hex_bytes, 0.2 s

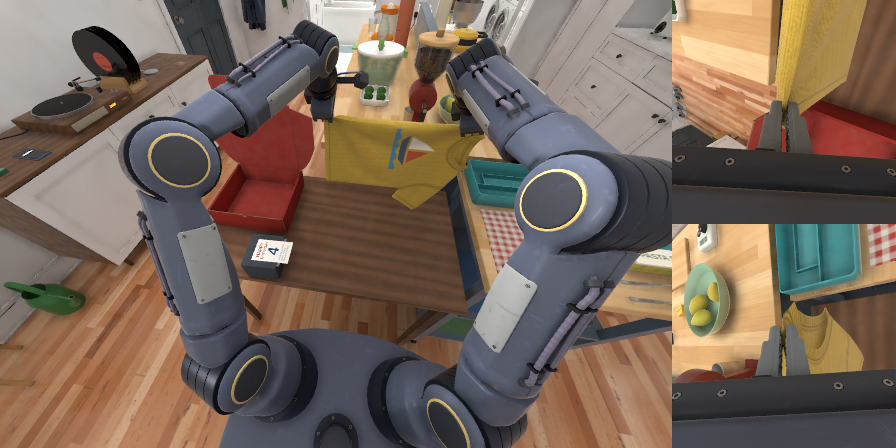R 363 312 554, 54 73 43, -13 57 -81, 4. L -19 315 617, 9 82 56, -13 57 -81, 4. Base. Camera 688, 0 80 61, 100 0 0

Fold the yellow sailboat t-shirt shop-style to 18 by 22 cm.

7F67F28107FF80B807F378017EE80D800800800F23800800800
